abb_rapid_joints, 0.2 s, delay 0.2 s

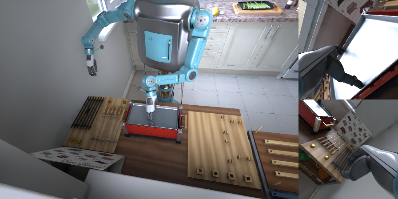R joints -24 70 14 116 72 -49 -7, 378 -401 237, 0 0 -100, 91 42 0, 26, tips 15 26 124, 22 68 126, 4 67 126. L joints 23 3 -36 93 -21 -97 44, 457 144 143, -16 23 -96, -94 -34 7, 96, tips 20 7 123, 21 -129 108, 4 -128 109. Torso joints 423. Base. Camera 908 430 921, -53 -37 -76, -49 87 -8
T_ROB_R: MoveAbsJ [-23.7,70.2,13.8,115.8,72.1,-48.7,-6.9], vmax, fine, tool0;
T_ROB_R: g_MoveTo 26.0;
T_ROB_R: Set_thumb [15.0,26.2,124.0];
T_ROB_R: Set_index [21.5,67.6,125.7];
T_ROB_R: Set_middle [3.8,66.9,125.6];
T_ROB_L: MoveAbsJ [22.7,2.8,-35.5,92.6,-21.4,-97.5,43.9], vmax, fine, tool0;
T_ROB_L: g_MoveTo 96.0;
T_ROB_L: Set_thumb [20.4,6.7,122.7];
T_ROB_L: Set_index [21.3,-128.6,108.5];
T_ROB_L: Set_middle [4.2,-128.3,108.5];
Set_torso [423.5];
Set_base [0.0,0.0,0.0];

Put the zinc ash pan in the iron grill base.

T_ROB_R: MoveAbsJ [-23.8,70.2,13.9,115.8,72.1,-48.7,-7.0], vmax, fine, tool0;
T_ROB_R: g_MoveTo 26.3;
T_ROB_R: Set_thumb [14.9,26.2,124.0];
T_ROB_R: Set_index [21.5,67.5,125.7];
T_ROB_R: Set_middle [3.8,66.8,125.6];
T_ROB_L: MoveAbsJ [21.6,2.6,-35.8,88.8,-22.0,-93.2,46.1], vmax, fine, tool0;
T_ROB_L: Set_thumb [25.3,58.5,77.7];
T_ROB_L: Set_index [21.7,-152.1,82.9];
T_ROB_L: Set_middle [0.3,-157.2,84.5];
Set_base [-0.2,0.0,0.0];
